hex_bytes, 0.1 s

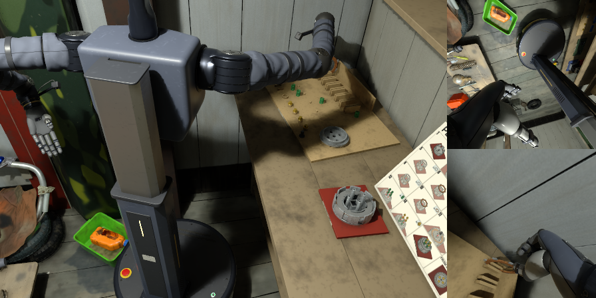R 407 830 1500, 36 92 14, -17 -8 98, 9, tips 15 30 124, 15 64 126, 7 44 74, -10 40 66, -21 39 59. L -581 886 993, 59 9 -80, 10 -99 -4, 96, tips 15 12 123, 21 -106 124, 4 -106 125, -13 -107 122, -28 -104 102. Base. Camera 1798, 0 69 73, 100 1 0

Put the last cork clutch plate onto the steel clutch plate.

800800800800800800E8D800800800800800800800800800800800800800800800800800800800800800000800800800800800800800800800800800800800800800800800800
